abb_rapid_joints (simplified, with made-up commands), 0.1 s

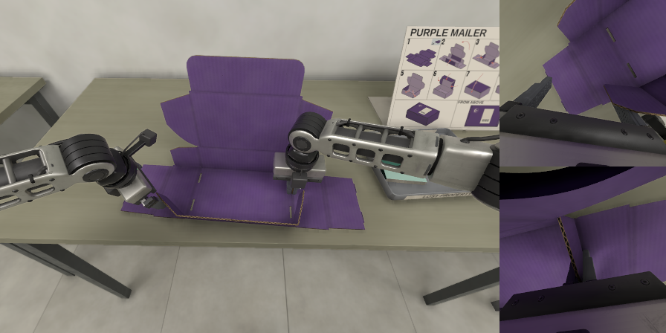R joints 64 28 -87 87 64 -78 66, 463 -110 15, 7 0 -100, -8 -100 0, 3. L joints 50 60 -73 116 45 -67 10, 443 244 59, 41 -3 -91, -70 -65 -29, 110. Torso joints 467. Base. Head 0 50. Camera 115 1 516, 65 0 -76, 0 -100 0
T_ROB_R: MoveAbsJ [64.1,28.4,-87.2,87.4,63.8,-77.6,65.9], v10, fine, tool0;
T_ROB_R: g_MoveTo 2.6;
T_ROB_L: MoveAbsJ [50.2,60.1,-73.5,115.7,44.9,-67.1,9.9], v10, fine, tool0;
T_ROB_L: g_MoveTo 110.0;
Set_torso [466.5];
Set_base [0.0,0.0,0.0];
Set_head [0.1,49.8];

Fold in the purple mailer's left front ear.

T_ROB_R: MoveAbsJ [63.0,28.3,-87.9,86.7,62.6,-76.1,66.0], v80, fine, tool0;
T_ROB_R: g_MoveTo 0.0;
T_ROB_L: MoveAbsJ [51.2,54.0,-71.1,112.9,44.9,-71.7,19.0], v300, fine, tool0;
Set_base [0.1,0.0,0.0];
